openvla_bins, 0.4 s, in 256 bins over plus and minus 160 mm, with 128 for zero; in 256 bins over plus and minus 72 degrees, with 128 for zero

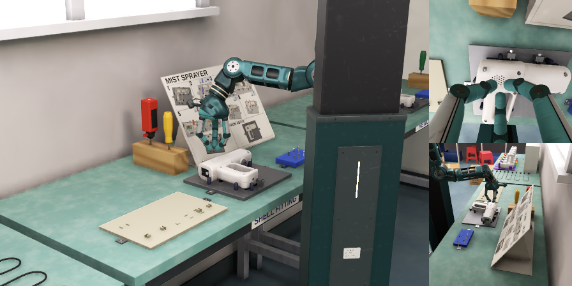R -2 7 1825, 0 95 30, 91 -13 41, 13, tips 0 -15 152, 13 8 153, -13 8 153. Base. Camera 674, 0 -95 -30

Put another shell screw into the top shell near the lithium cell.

204 116 162 128 126 127 23 128 128 128 128 128 128 128 128 128 128 128 128
